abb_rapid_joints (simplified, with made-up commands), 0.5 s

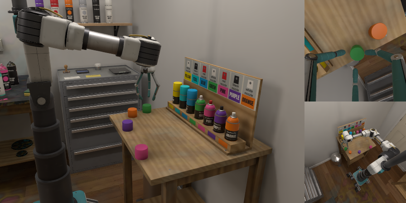R joints 77 16 -89 98 77 -90 -37, 540 56 939, 0 -1 -100, -49 87 -1, 61, tips 0 -37 200, 31 18 199, -32 19 199. Torso joints 440. Base. Camera 50 -1131 1364, 38 87 -33, 92 -40 1
MoveAbsJ [76.9,16.2,-88.8,98.4,76.5,-89.8,-37.1], v10, fine, tool0;
g_MoveTo 60.9;
Set_thumb [0.0,-37.4,199.7];
Set_index [31.5,18.3,199.0];
Set_middle [-31.6,18.6,199.2];
Set_torso [440.2];
Set_base [0.0,0.0,0.0];

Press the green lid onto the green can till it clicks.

MoveAbsJ [74.9,15.5,-90.1,97.8,74.4,-88.1,-36.7], v60, fine, tool0;
g_MoveTo 61.3;
Set_thumb [0.0,-37.4,199.8];
Set_index [31.5,17.8,199.0];
Set_middle [-31.3,18.8,199.2];
Set_base [-0.1,0.0,0.0];
